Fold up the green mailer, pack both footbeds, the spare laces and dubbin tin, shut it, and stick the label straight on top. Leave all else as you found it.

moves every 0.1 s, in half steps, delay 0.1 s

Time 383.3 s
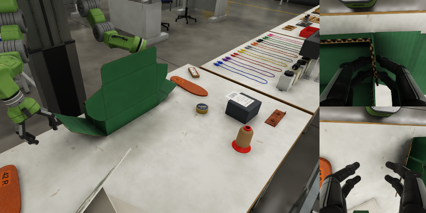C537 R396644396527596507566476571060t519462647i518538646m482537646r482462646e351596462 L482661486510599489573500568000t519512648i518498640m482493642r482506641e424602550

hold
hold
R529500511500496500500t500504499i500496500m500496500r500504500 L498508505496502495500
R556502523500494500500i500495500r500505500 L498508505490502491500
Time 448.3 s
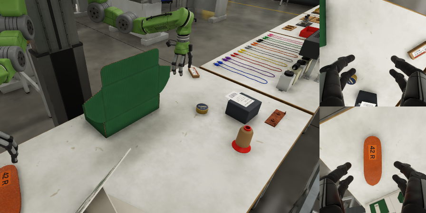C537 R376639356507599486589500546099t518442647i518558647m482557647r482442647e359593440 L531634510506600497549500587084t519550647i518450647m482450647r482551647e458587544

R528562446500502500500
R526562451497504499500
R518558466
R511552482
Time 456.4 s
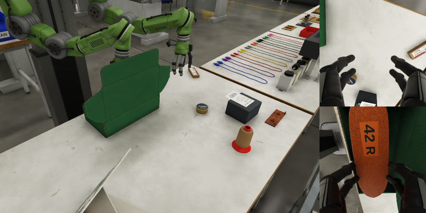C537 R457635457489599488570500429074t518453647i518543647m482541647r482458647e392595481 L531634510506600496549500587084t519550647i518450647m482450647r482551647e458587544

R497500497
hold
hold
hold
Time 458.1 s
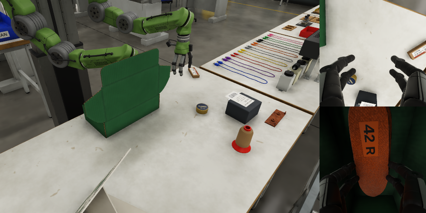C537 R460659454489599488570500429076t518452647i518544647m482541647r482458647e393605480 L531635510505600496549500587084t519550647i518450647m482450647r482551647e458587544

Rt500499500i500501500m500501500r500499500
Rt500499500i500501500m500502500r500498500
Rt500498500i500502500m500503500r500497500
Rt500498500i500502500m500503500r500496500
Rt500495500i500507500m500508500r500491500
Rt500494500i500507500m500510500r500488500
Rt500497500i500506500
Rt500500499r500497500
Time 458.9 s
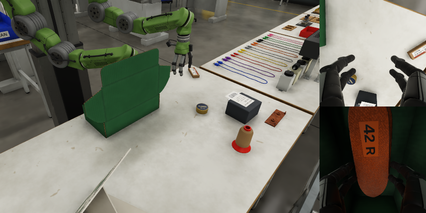C537 R460659454489599489570500429088t518447647i518550647m482548647r482450647e392605480 L531634510505600496549500587084t519550647i518450647m482450647r482551647e458587544

Rt500501500
Rt500501500
R497494499
R498466501
R496436501
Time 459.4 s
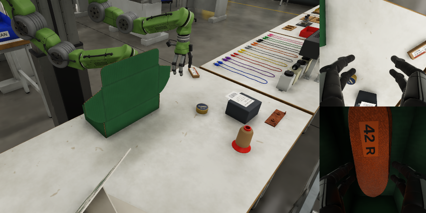C537 R460659454489599488570500429090t518447647i518553647m482553647r482446647e392605480 L531634510505600496549500587084t519550647i518450647m482450647r482551647e458587544

R495420504
R490420508
R487422513
R484428514
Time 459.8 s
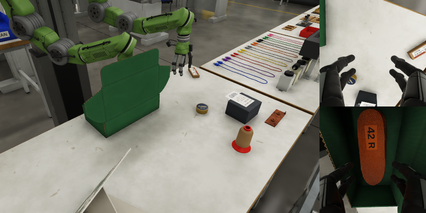C537 R459645454490599488571499429090t518447647i518553647m482553647r482446647e393601480 L531634510505600496549500587084t519550647i518450647m482450647r482551647e458587544

R487452511
Re500470500 Le502502499
hold
hold
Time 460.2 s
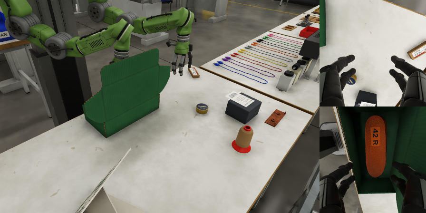C537 R457635457489599488571499429090t518447647i518553647m482553647r482446647e392595481 L531634510505600496549500587084t519550647i518450647m482450647r482551647e458587544

hold
R485496493502486499500 L508500531502514499500t500497500i500502500m500503500r500497500
R471498484504470499500 L522502564503528501500t500492500i500508500m500508500r500492500
R464498481504462499500 L528504581503534501500t500489500i500512500m500512500r500488500
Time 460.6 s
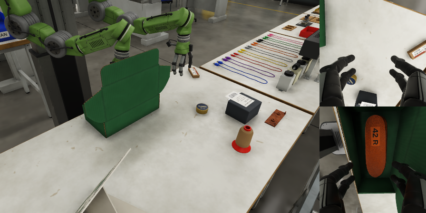C537 R457635456489599489573500431090t518447647i518553647m482553647r482446647e391594481 L532635512505600497552500585083t519549647i518450647m482450647r482550647e459587544

R464500481502462499500 L528504583503536501500t500499500i500503500m500503500r500497500
R464500481502464499500 L528506581504536501500t500495499i500509499m500510499r500490499
R465500478502464499500 L529504579504534499500t500503500i500503500m500503500r500497500
R465500478502464499500 L529504579504534499500t500496500m500503500r500496500
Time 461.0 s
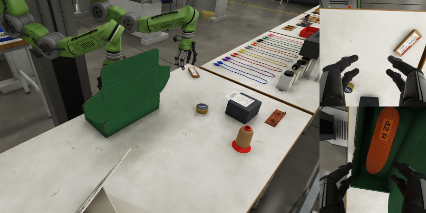C537 R450635452493599488588500453090t518447647i518553647m482553647r482446647e384595481 L538636529503600497572500570068t519542647i518459647m482459647r482542647e463588550

R465500478502464499500 L529504579503534501500t500495500i500507500m500507500r500493500
R463500479502464499500 L528506581503534501500t500487498i500516497m500516497r500484497
R464500481500462500500 L528504583503536501500t500499500i500501500m500501500r500499500
R466500480500462500500 L528504581504536499500i500494501m500494501r500506501
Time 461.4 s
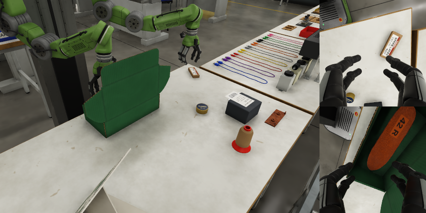C537 R444635447497599489597500477090t518447647i518553647m482553647r482446647e377597481 L544638545501600498587500550052t519535646i518468646m482468646r482532646e468588556

R466502480500464500500 L528504581504534499500
R466500480500464500500 L527506580503534501500
R463500479497464499500 L526504576503532501500i500498500r500502500
R464500481497464499500 L515500550502522499500
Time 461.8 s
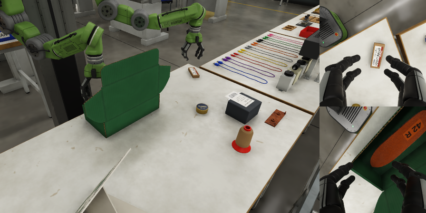C537 R437635443501599488600500504090t518447647i518553647m482553647r482446647e370598481 L550639562500600499596500527059t519538647i518463647m482463647r482537647e474587562

R466500480500464500500
R465500478500462500500
R463502479497462499500 L497498497
R464500481496464499500
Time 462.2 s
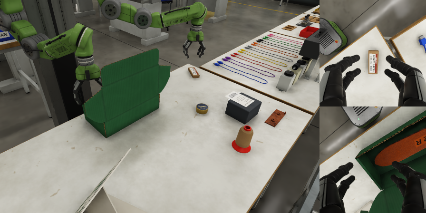C537 R431635439505599489595499530090t518447647i518553647m482553647r482446647e364598483 L553640569500600500598500517060t519538647i518462647m482462647r482538647e476586564

R466500480496464499500
R466500480496464499500
R466500480496464499500
R466500480496464499500
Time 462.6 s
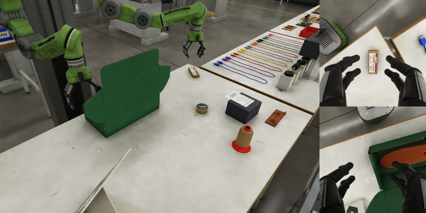C537 R424635435509599488584499554090t518447647i518553647m482553647r482446647e359599485 L553640568500600500598500518060t519538647i518462647m482462647r482538647e476586564

R466500482497466499500
R477500487498478501500
Re490470508
hold
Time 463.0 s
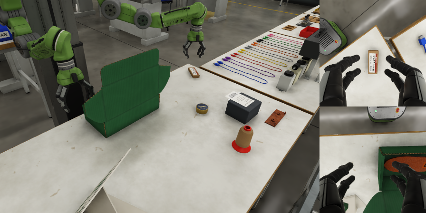C537 R418635431512599488570500572090t518447647i518553647m482553647r482446647e356598486 L553640568500600500598500518060t519538647i518462647m482462647r482538647e476586564

hold
L501524478
Re494478506 L505550458
Re495482504 L506566449
